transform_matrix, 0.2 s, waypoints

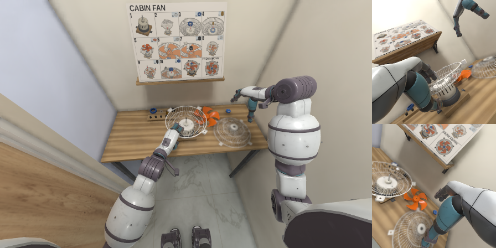R 579 -337 277, 12 -2 -99, 95 28 11, 119, tips 21 -14 152, 30 130 154, 6 130 155. L 534 2 132, 60 -29 -74, -69 27 -67, 60, tips 21 -17 153, 34 -98 155, 9 -98 154. Base. Head -5 51. Camera 142 -7 731, 62 -6 -78, -9 -100 0
right matrix: -0.280 0.953 0.117 0.579 0.959 0.284 -0.021 -0.337 -0.053 0.106 -0.993 0.277; gripper: 0.119; thumb: 0.021 -0.014 0.152; index: 0.030 0.130 0.154; middle: 0.006 0.130 0.155
left matrix: -0.394 -0.692 0.605 0.534 -0.918 0.273 -0.287 0.002 0.033 -0.668 -0.743 0.132; gripper: 0.060; thumb: 0.021 -0.017 0.153; index: 0.034 -0.098 0.155; middle: 0.009 -0.098 0.154
base: 0.000 0.000 0.000
head: -0.090 0.894

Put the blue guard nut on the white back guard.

left matrix: -0.394 -0.692 0.605 0.530 -0.918 0.273 -0.287 0.004 0.033 -0.668 -0.743 0.142; index: 0.034 -0.098 0.154
head: -0.089 0.894
